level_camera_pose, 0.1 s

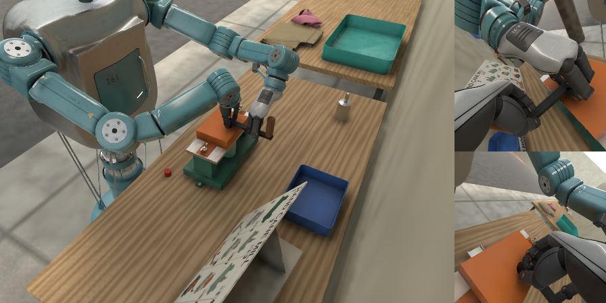R 14 627 795, 0 100 0, 33 0 95, 15, tips 15 30 124, 24 62 125, 5 60 125. L 96 626 749, -3 100 1, 49 0 87, 12, tips 15 -34 123, 21 -61 125, 4 -62 124. Base. Camera 797, 1 69 72, 100 -1 0
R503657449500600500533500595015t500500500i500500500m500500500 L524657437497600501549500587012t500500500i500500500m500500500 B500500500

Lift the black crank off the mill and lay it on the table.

R503655449500600500533500595000t503529489i497486495m500488494 L524654437497600501549500587000t502477491i499517493m501510495
